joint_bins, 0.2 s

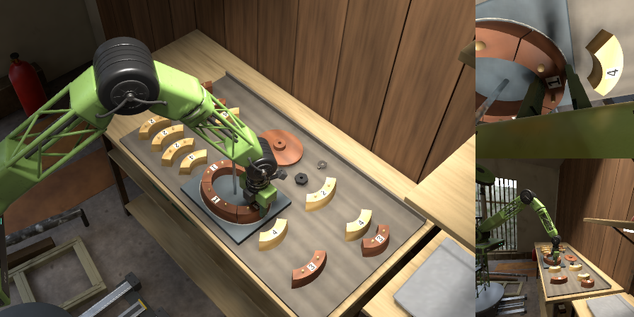R joints 4 50 97 -1 32 -26, 907 -64 46, 0 -1 -100, 39 -92 1, 36. Torso joints 706. Base. Camera 575 -903 1372, 20 61 -77, 94 -33 -2

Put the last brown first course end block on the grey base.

129 128 127 132 129 124 141 128 128 128 128
